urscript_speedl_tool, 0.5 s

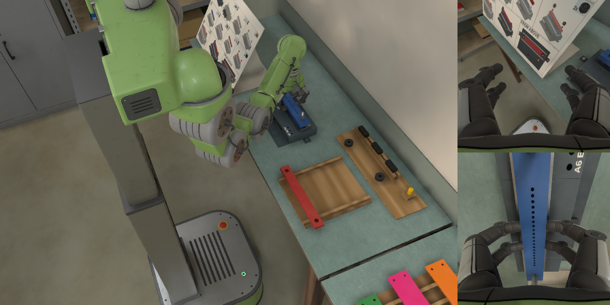R 132 1099 1083, 0 100 0, -93 0 -37, 31, tips 18 -23 130, 18 23 130, -18 23 130, -18 -23 130. L -127 1044 1160, 25 62 75, 95 0 -32, 101, tips 18 59 146, 18 -58 147, -18 -58 146, -18 59 147. Base. Camera 1999, -6 78 62, 100 8 0

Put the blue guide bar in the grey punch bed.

speedl(in_tool([0.000, 0.000, 0.000, 0.00, 0.00, 0.00]), a=5) # right
rq_move(5) # right
set_thumb([0.000, -0.107, 0.035]) # right
set_index([-0.002, 0.114, 0.037]) # right
set_middle([-0.002, 0.115, 0.037]) # right
set_ring([-0.002, -0.114, 0.036]) # right
speedl(in_tool([0.000, 0.000, 0.000, 0.00, 0.00, 0.00]), a=5) # left
rq_move(50) # left
set_thumb([0.000, 0.000, 0.000]) # left
set_index([0.000, 0.000, 0.000]) # left
set_middle([0.000, 0.000, 0.000]) # left
set_ring([0.000, 0.000, 0.000]) # left
set_base([0.000, 0.000, 0.000])
